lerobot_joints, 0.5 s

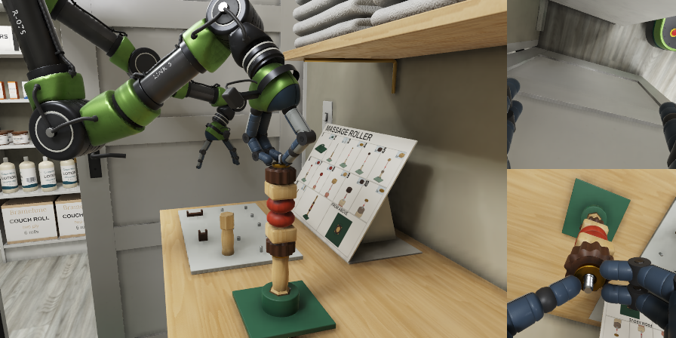R joints 35 7 118 -24 -89 -143, 438 -518 260, 10 -2 -99, -22 98 -4, 16, tips 0 -17 128, 12 15 130, -12 15 130. L joints 2 48 28 -1 -116 -2, 637 241 108, 0 0 -100, -100 0 0, 126, tips 0 75 145, 12 -74 147, -12 -74 147. Torso joints 816. Base. Camera 141 -995 378, 45 87 -22, 89 -46 -1
{"right_j1.pos": 35.1, "right_j2.pos": 7.5, "right_j3.pos": 118.2, "right_j4.pos": -23.7, "right_j5.pos": -88.9, "right_j6.pos": -143.3, "right_grip.pos": 12, "right_thumb_x.pos": 0.0, "right_thumb_y.pos": -17.4, "right_thumb_z.pos": 128.1, "right_index_x.pos": 11.5, "right_index_y.pos": 15.4, "right_index_z.pos": 130.4, "right_middle_x.pos": -11.5, "right_middle_y.pos": 15.1, "right_middle_z.pos": 130.5, "left_j1.pos": 1.9, "left_j2.pos": 47.7, "left_j3.pos": 28.0, "left_j4.pos": -1.4, "left_j5.pos": -115.7, "left_j6.pos": -2.1, "left_grip.pos": 100, "left_thumb_x.pos": 0.0, "left_thumb_y.pos": 75.2, "left_thumb_z.pos": 145.4, "left_index_x.pos": 11.5, "left_index_y.pos": -74.1, "left_index_z.pos": 146.5, "left_middle_x.pos": -11.5, "left_middle_y.pos": -74.1, "left_middle_z.pos": 146.5, "t1.pos": 816.0, "forward.pos": 0.0, "left.pos": 0.0, "turn_left.pos": 0.0}

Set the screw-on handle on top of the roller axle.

{"right_j1.pos": 32.8, "right_j2.pos": 5.3, "right_j3.pos": 125.0, "right_j4.pos": -24.8, "right_j5.pos": -94.2, "right_j6.pos": -140.6, "right_grip.pos": 33, "right_thumb_x.pos": 0.0, "right_thumb_y.pos": -29.6, "right_thumb_z.pos": 129.3, "right_index_x.pos": 11.5, "right_index_y.pos": 28.5, "right_index_z.pos": 130.3, "right_middle_x.pos": -11.5, "right_middle_y.pos": 29.8, "right_middle_z.pos": 130.4, "left_j1.pos": 1.9, "left_j2.pos": 47.5, "left_j3.pos": 28.4, "left_j4.pos": -1.4, "left_j5.pos": -115.8, "left_j6.pos": -2.2, "left_grip.pos": 100, "left_thumb_x.pos": 0.0, "left_thumb_y.pos": 75.2, "left_thumb_z.pos": 145.4, "left_index_x.pos": 11.5, "left_index_y.pos": -74.1, "left_index_z.pos": 146.5, "left_middle_x.pos": -11.5, "left_middle_y.pos": -74.1, "left_middle_z.pos": 146.5, "t1.pos": 815.9, "forward.pos": 0.0, "left.pos": 0.1, "turn_left.pos": 0.0}
